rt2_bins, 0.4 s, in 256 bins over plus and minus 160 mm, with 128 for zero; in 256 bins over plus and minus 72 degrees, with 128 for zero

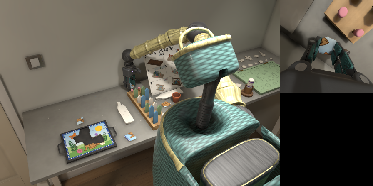R 872 -128 42, 0 -1 -100, -39 92 0, 42. Base. Camera -345 460 1057, 68 -37 -63, -49 -87 -1

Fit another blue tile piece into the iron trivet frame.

0 110 153 168 128 128 126 181 128 128 128
